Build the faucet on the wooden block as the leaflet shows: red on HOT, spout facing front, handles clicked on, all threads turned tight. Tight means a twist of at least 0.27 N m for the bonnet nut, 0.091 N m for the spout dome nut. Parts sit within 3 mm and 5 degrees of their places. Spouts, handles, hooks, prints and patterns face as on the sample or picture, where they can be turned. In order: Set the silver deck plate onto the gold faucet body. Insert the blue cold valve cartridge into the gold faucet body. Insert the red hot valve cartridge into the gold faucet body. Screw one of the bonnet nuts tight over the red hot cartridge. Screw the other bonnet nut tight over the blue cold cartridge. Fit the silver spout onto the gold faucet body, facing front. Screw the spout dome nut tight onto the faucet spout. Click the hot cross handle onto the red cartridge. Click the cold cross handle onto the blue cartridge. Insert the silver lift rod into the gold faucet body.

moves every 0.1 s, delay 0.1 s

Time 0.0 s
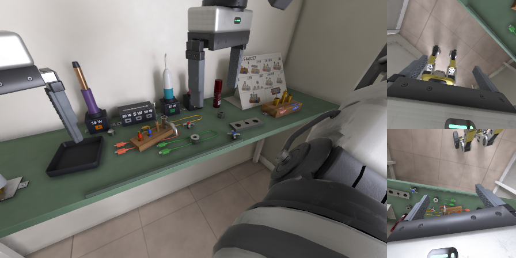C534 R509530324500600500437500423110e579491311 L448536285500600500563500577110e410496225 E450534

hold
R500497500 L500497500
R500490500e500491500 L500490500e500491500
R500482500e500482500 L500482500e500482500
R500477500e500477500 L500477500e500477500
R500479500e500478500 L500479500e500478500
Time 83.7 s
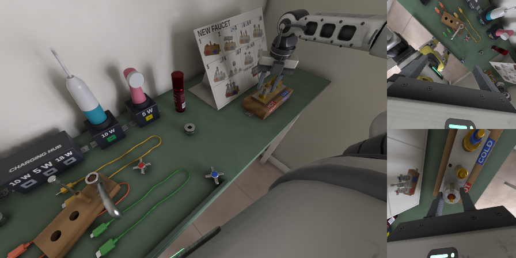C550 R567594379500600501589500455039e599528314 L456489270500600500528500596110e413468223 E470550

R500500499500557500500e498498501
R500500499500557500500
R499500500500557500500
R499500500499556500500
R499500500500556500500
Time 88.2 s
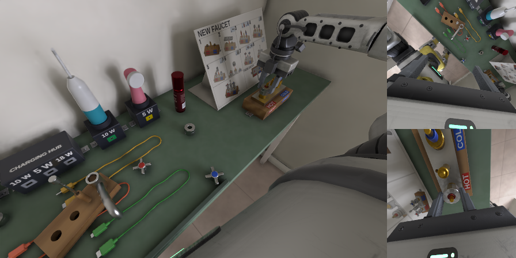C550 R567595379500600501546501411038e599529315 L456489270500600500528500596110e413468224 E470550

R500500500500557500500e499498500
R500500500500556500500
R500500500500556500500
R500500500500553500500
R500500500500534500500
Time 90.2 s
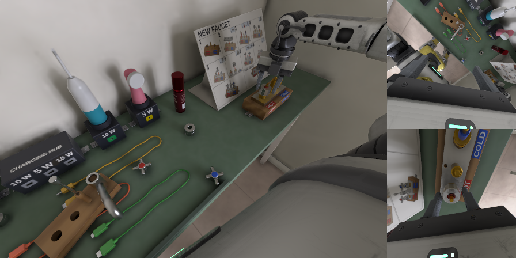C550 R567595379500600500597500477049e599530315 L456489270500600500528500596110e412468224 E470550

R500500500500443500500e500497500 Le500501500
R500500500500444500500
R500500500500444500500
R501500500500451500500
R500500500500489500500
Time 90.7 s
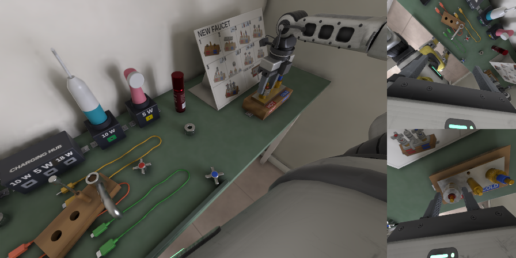C550 R567595379501600501564499577049e599529315 L456489270500600500528500596110e413468224 E470550

R500500500500531500460
R500500500500553500460
R500500500500557500460
R500500500500557500490
R500500500500557500490e500497500 Le501500500
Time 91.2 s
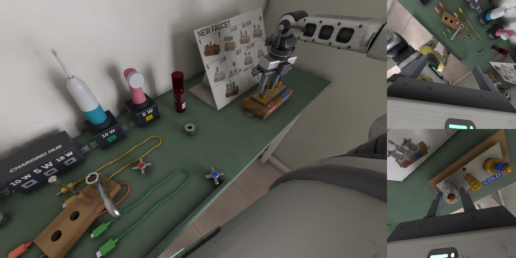C550 R567595379500600500599500516039e599530315 L456489270500600500528500596110e413468224 E470550

R500500500500556500490
R500500500500556500500
R500500500500557500500
R500500500500557500500
R500500500500557500500
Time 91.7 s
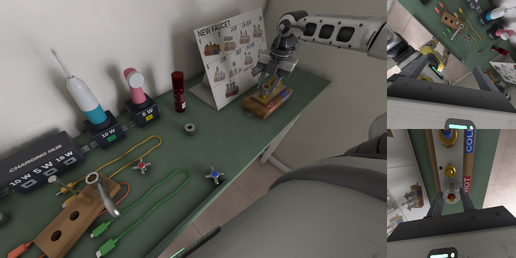C550 R567595379500600500564500423039e599529315 L456489270500600500528500596110e413468224 E470550

R500500500500557499500
R500500500500557499500
R500500500500556499500e499497500
R500500500500556500500
R500500500500553500500
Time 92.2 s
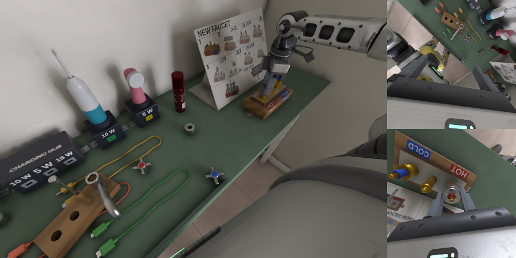C550 R567596379500600500466500406039e599529315 L456490270500600500528500596110e412468223 E470550

R500500500500534500500
hold
R500500500500502500500
hold
hold
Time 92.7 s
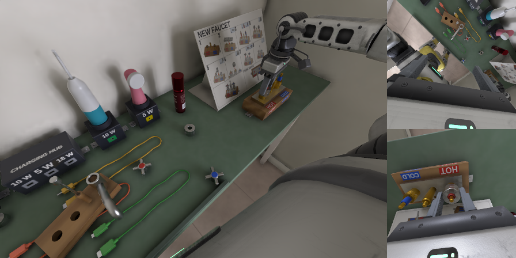C550 R567596379500600500431500427039e599530315 L456490270500600500528500596110e412468224 E470550

R500500500500478500510
R500500500500456500500
R500500500500447500500
R500500500500447500500
R500500500500447500500
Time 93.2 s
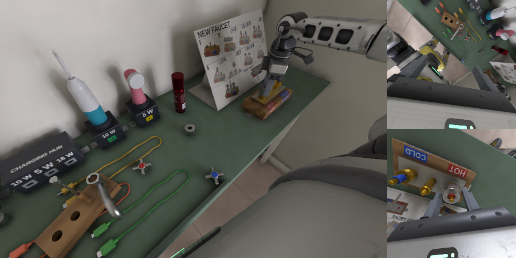C550 R567596379500600500495500400049e599530315 L456490270500600500528500596110e412468224 E470550

R500500500500447500500
R500500500500447500500e500497500 Le500501500
R500500500500447500500
R500500500500447500500
R500500500500447500500
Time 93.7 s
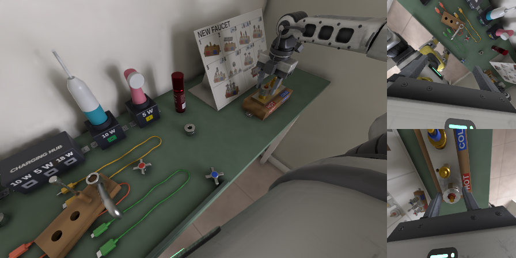C550 R567595379500600500580500440049e599529315 L456489270500600500528500596110e412468224 E470550

R500500500500447500500
R500500500500447500500
R500500500500447500500
R500500500500447500500
R500500500500447501500
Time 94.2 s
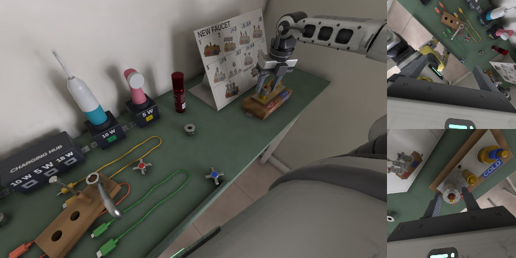C550 R567595379501600500595499532049e599530315 L456489270500600500528500596110e412468224 E470550

R500500500500447501500e500497500 Le500501500
R500500500500447500500
R500499500500446500500
R500501499499446500500
R501501500500447500500
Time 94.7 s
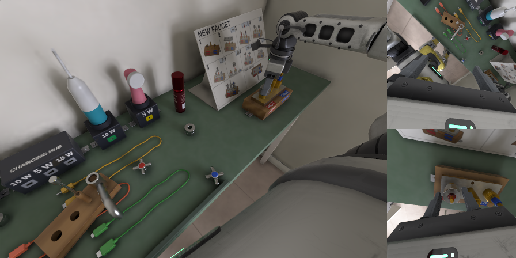C550 R567595379500600500525500597049e599529315 L456489270500600500528500596110e412468224 E470550

R500500501500447500500
R500500500500447500500
R500499500500447500500
R500500500500447500500
R500500500500447500500
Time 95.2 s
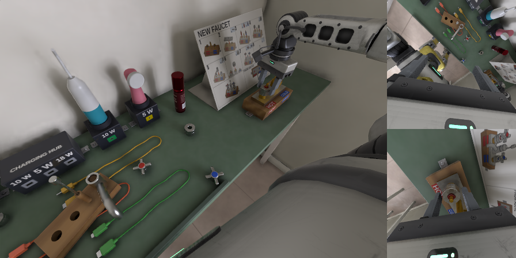C550 R567595379500600500434500575049e599530315 L456489270500600500528500596110e412468224 E470550

R500500500500447500500e499497501 Le500501500
R500500500500447500500
R499499500500452500460
R500500500499480500460
R500501500499511500461
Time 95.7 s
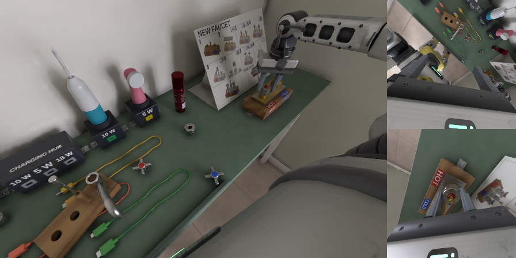C550 R567595379501600500400501510039e599529315 L456489270500600500528500596110e412468224 E470550

R500501500500527500500
R500501500500527500500
R500501500500517500500
R500501500500507500500
hold
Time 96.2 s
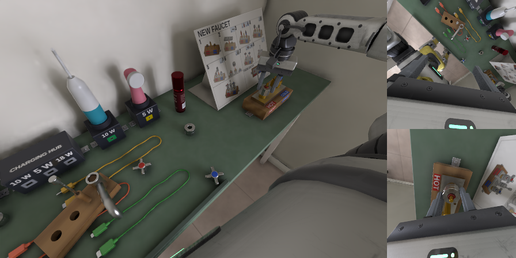C550 R567595379500600500408500540039e599529315 L456489270500600500528500596110e413468224 E470550

hold
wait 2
R500501500500522500500
R500501500500544500500
R500501500500553500500
R500501500500553500500
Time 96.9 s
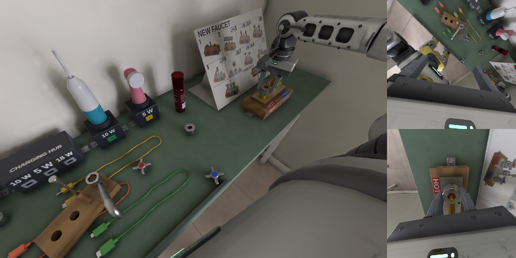C550 R567595379500600500432500573039e599530315 L456489270500600500528500596110e413468224 E470550

R500501500500554500500
R500501500500554500500e500497500 Le501500500
R500501500500554499500
R500501500500554499500
R500501500500554499500
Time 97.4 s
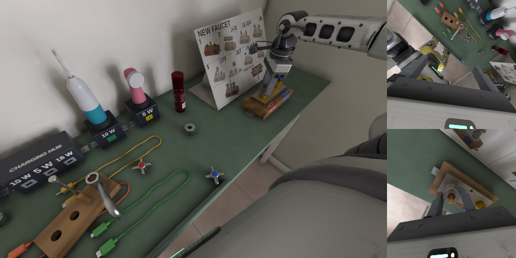C550 R567595379500600500524500597039e599529315 L456489270500600500528500596110e413468224 E470550

R500501500500554500500
R500501500500554500500
R500501500500554499500
R500501500500554499500
R500501500500554499500e499498500
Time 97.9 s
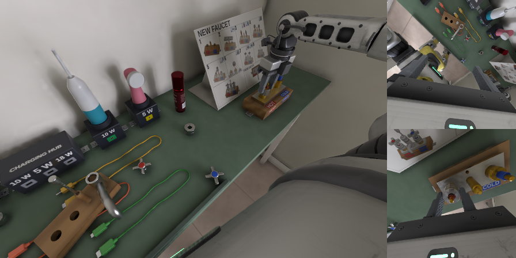C550 R567595379500600500597500523039e599529315 L456489270500600500528500596110e413468224 E470550

R500501500500554499500
R500501500500554499500
R500501500500554499500
R500501500500554499500
R500501500500554499500
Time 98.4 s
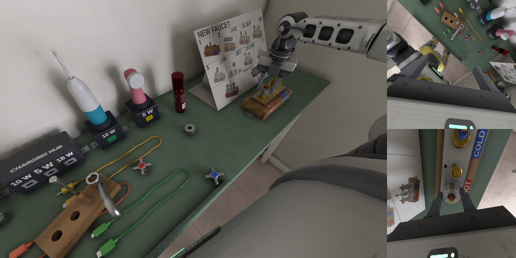C550 R567595379500600501572501431039e599530315 L456489270500600500528500596110e412468224 E470550

R500501500499554499500
R500501500499555499500e499497501 Le500501500
R500501500499555500500
R500501500499554500500
R500501500499550500500
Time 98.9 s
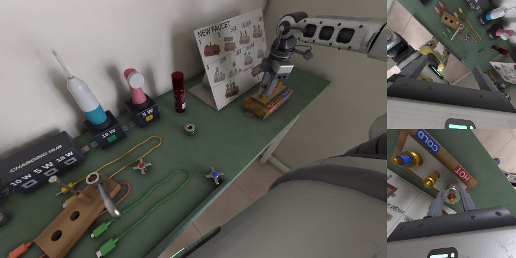C550 R567595379500600501481501402039e599529315 L456489270500600500528500596110e413468224 E470550

R500501500499532500500
R500501500499512500500
hold
hold
R500500500499479500510
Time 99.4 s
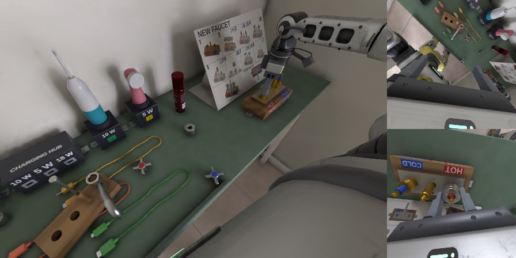C550 R567595379500600501454501411039e599529315 L456489270500600500528500596110e413468224 E470550

R500500500499457500500
R500500500499448500500
R499500500500448500500
R499500500500448500500e500497500 Le500501500
R500500500500447500500
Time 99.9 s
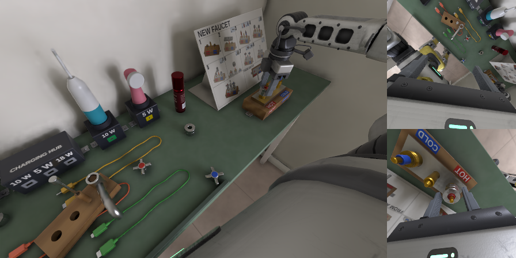C550 R567595379500600500530500405049e599529315 L456489270500600500528500596110e413468224 E470550

R500499501500447501500
R501500500500448500500
R500500500500448500500
R500500499500448500500
R500500500500448500500
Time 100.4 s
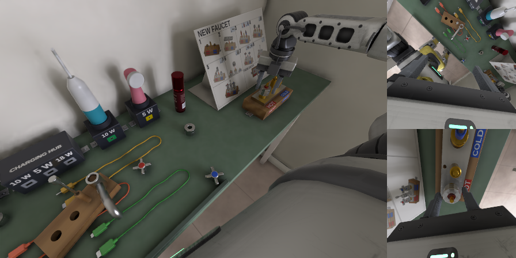C550 R567595379500600500596500471049e599529315 L456489270500600500528500596110e413468224 E470550

R500500500500447500500
R500501500500447500500
R500500500500451500500e499497501 Le500500499
R500500500500469500500
hold
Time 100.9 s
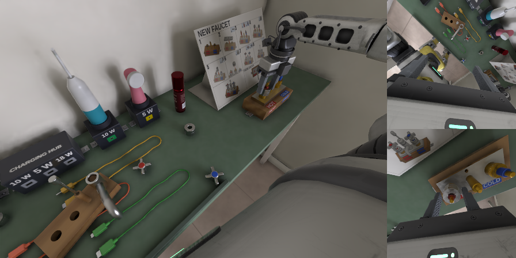C550 R567595379501600500582499558049e599529315 L456489270500600500528500596110e413468224 E470550

hold
hold
R500500500500519500460
R500500500500539500460
R501500500500547500460
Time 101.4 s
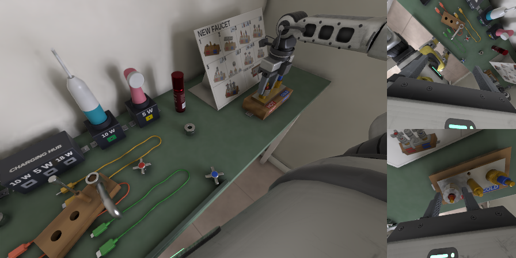C550 R567595379501600501589499545039e599529315 L456489270500600500528500596110e413468224 E470550

R500500500500547500490
R500500500500547500490
R500500500500547500490
R500500500500548500500
R500500500500548500500
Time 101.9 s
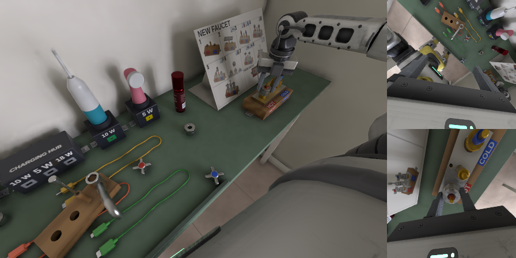C550 R567595379500600500592500461039e599529315 L456489270500600500528500596110e413468224 E470550

R500500500500547500500
R500500500500547500500e500497500 Le500500499
R500500500500547500500
R500500500500544500500
R500500500500528500500
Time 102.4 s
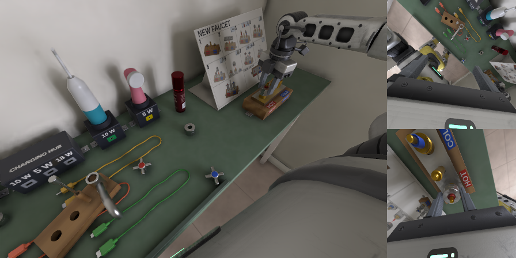C550 R567595379500600500530500405039e599529315 L456489270500600500528500596110e413468224 E470550

R500500500500511500500
R500500500500497500500
hold
hold
hold
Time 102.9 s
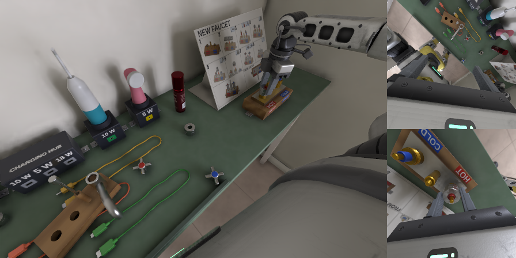C550 R567595379500600500517500402039e599529315 L456489270500600500528500596110e413468223 E470550

hold
R500500500500506500500
R500500500500513500500
R500500500500512500500
hold
hold
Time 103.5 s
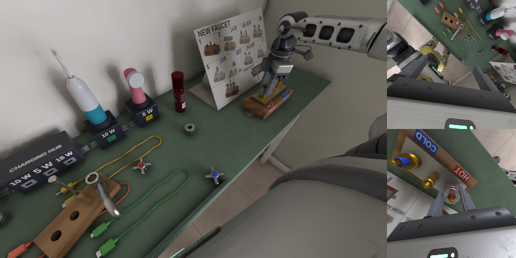C550 R567595379500600500505500400038e599529315 L456489270500600500528500596110e413468223 E470550

R500500500500508500500
R500500500500515500500
R500500500500513500500
hold
hold
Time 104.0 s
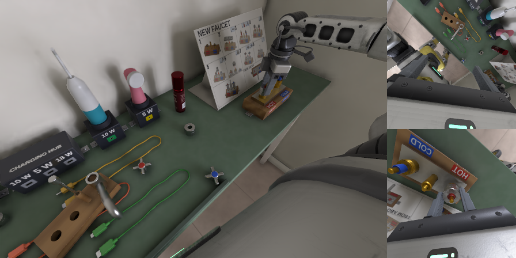C550 R567595379500600501494501400038e599529315 L456489270500600500528500596110e413468223 E470550

R500500500499506500510
R500498500499507500500
R500485500
R497472499
R487469494500495500500
